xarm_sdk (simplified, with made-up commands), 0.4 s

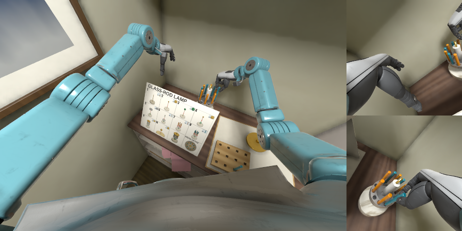R 574 -345 236, 1 1 -100, 91 41 2, 0, tips 15 35 124, 17 56 126, 7 45 62. L 656 -57 355, 10 -11 -99, -80 58 -15, 96, tips 15 12 123, 21 -106 124, 4 -106 125. Base. Camera 100 -9 701, 57 -8 -82, -14 -99 0
right.set_servo_cartesian([574.3, -345.0, 235.9, 178.9, -0.4, 114.1])
right.set_gripper_position(4)
right.move_thumb(15.4, 35.3, 124.2)
right.move_index(16.8, 56.5, 125.9)
right.move_middle(6.5, 45.0, 62.4)
left.set_servo_cartesian([656.1, -56.8, 355.1, -171.4, -1.7, -126.2])
left.set_gripper_position(850)
left.move_thumb(15.2, 12.0, 123.1)
left.move_index(21.2, -105.7, 124.2)
left.move_middle(4.1, -106.2, 125.3)
base.move(0.0, 0.0, 0.0)

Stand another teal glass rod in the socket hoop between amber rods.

right.set_servo_cartesian([575.7, -343.0, 233.9, 178.7, -0.2, 114.2])
right.set_gripper_position(0)
right.move_thumb(18.4, 51.3, 119.2)
right.move_index(18.9, 39.8, 119.0)
right.move_middle(6.5, 45.0, 62.3)
left.set_servo_cartesian([655.5, -57.3, 355.5, -171.4, -1.7, -126.2])
